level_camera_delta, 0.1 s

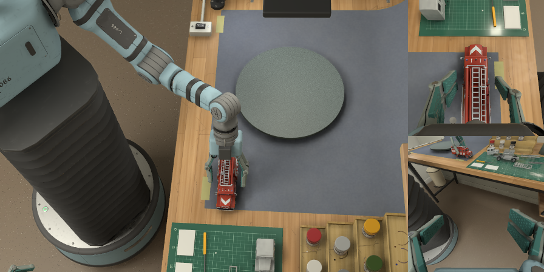R -536 1381 313, 74 59 32, 37 5 -93, 120. L -63 1407 619, -4 91 -42, -100 -1 8, 78. Camera 2210, -8 88 47, 100 9 0

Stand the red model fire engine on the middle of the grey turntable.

R500500500 L500503498500500499500
